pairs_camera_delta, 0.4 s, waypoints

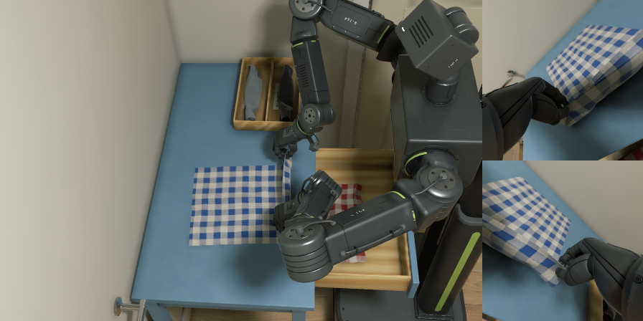R 134 -12 1638, 13 60 79, -98 -4 19, 0, tips 13 38 102, 18 49 105, 3 48 104, -10 45 102, -24 47 92. L 127 171 1509, 12 60 79, 99 -5 -12, 0, tips 13 -38 102, 18 -48 105, 3 -47 104, -11 -43 102, -23 -45 92. Base. Camera 2154, -8 -60 -79

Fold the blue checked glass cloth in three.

R: position x=-25 y=+19 z=+25 rotation rx=+0.5 ry=-2.3 rz=+2.7 thumb thumb_x=+1 thumb_y=+9 thumb_z=-4 index index_x=-1 index_y=-7 index_z=-3 middle middle_x=+0 middle_y=-2 middle_z=-1 ring ring_x=+0 ring_y=+1 ring_z=+0 little little_x=+0 little_y=+1 little_z=+0 | L: position x=-22 y=+17 z=+20 rotation rx=+0.1 ry=+0.0 rz=+0.1 thumb thumb_x=+2 thumb_y=-11 thumb_z=-5 index index_x=-2 index_y=+8 index_z=-4 middle middle_x=+0 middle_y=+1 middle_z=-1 ring ring_x=+0 ring_y=-1 ring_z=+0 little little_x=+0 little_y=+0 little_z=+0 | base forward=+0 left=+0 turn_left=+0.0
